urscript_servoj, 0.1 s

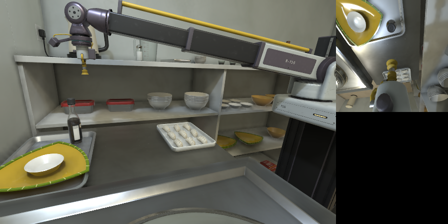R joints 11 98 263 256 0 -99 -11, 1020 -189 282, 0 0 -100, 0 -100 0, 40. Torso joints 571. Camera 931 491 330, -32 -90 -28, -94 33 4
servoj([0.1931, 1.7157, 0.263, 0.256, 0.0025, -1.7201, -0.1919])
rq_move(0)
set_torso([0.571])

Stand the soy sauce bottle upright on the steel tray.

halt
